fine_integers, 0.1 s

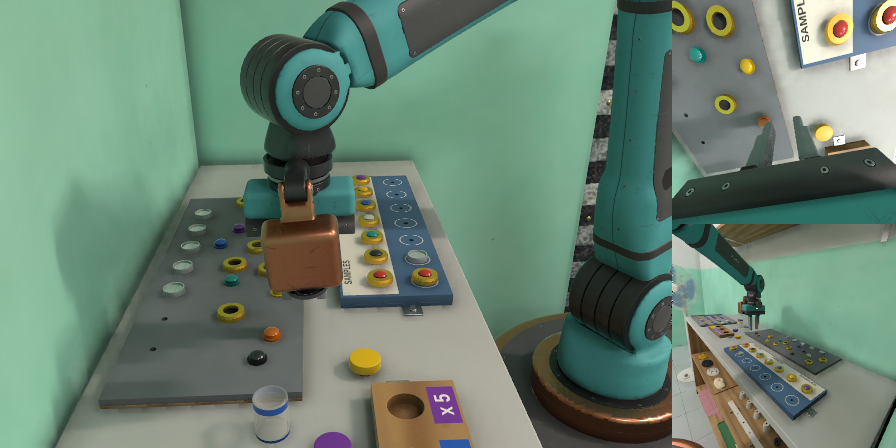R 529 379 71, 0 -1 -100, -98 -18 0, 26. Camera 401 948 414, 14 -90 -42, -99 -15 -2
52922,37919,7123,24097,-20037,24,2640

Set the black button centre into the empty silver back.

56034,42629,6501,24153,-20057,9,2640
